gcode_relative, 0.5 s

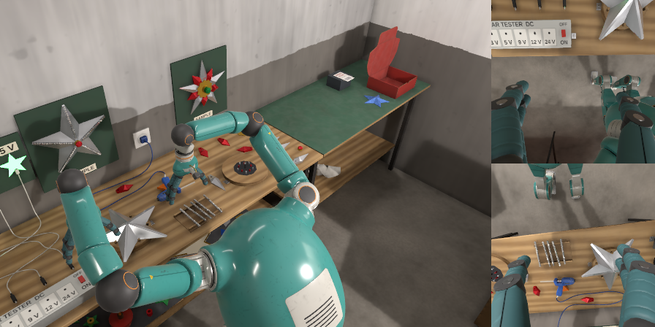R 366 70 272, 0 0 -100, 0 100 0, 126, tips 0 -75 146, 12 74 147, -12 74 147. L 298 436 319, 0 0 -100, 0 -100 0, 126, tips 0 75 145, 12 -74 147, -12 -74 147. Base. Camera -551 597 1223, 59 -51 -62, -64 -77 2

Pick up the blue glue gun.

M100 (base) 27.4 38.2 3.5
